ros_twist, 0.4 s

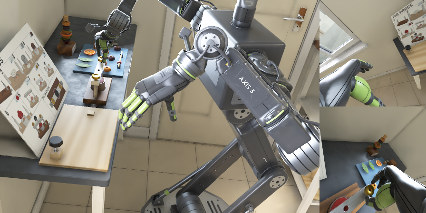R 416 -328 126, -1 -1 -100, 26 -97 1, 22, tips 16 21 124, 15 72 125, 6 44 74, -10 41 66, -22 39 59. L 407 359 325, 0 -1 -100, -100 0 0, 96, tips 15 12 123, 21 -106 124, 4 -106 125, -13 -107 122, -28 -104 102. Base. Camera 613 987 806, -28 -78 -56, -96 26 13

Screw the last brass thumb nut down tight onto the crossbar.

right_twist: {linear: {x: 0.002, y: 0.003, z: -0.004}, angular: {x: 0.03, y: 0.02, z: 2.03}}
right_gripper: {position: 0.021}
right_thumb: {thumb_x: 0.000, thumb_y: 0.000, thumb_z: 0.000}
right_index: {index_x: 0.000, index_y: 0.000, index_z: 0.000}
right_middle: {middle_x: 0.000, middle_y: 0.000, middle_z: 0.000}
right_ring: {ring_x: 0.000, ring_y: 0.000, ring_z: 0.000}
right_little: {little_x: 0.000, little_y: 0.000, little_z: 0.000}
left_twist: {linear: {x: -0.001, y: -0.002, z: 0.001}, angular: {x: 0.00, y: 0.00, z: 0.00}}
left_gripper: {position: 0.096}
left_thumb: {thumb_x: 0.000, thumb_y: 0.000, thumb_z: 0.000}
left_index: {index_x: 0.000, index_y: 0.000, index_z: 0.000}
left_middle: {middle_x: 0.000, middle_y: 0.000, middle_z: 0.000}
left_ring: {ring_x: 0.000, ring_y: 0.000, ring_z: 0.000}
left_little: {little_x: 0.000, little_y: 0.000, little_z: 0.000}
cmd_vel: {linear: {x: 0.000, y: 0.000}, angular: {z: 0.000}}
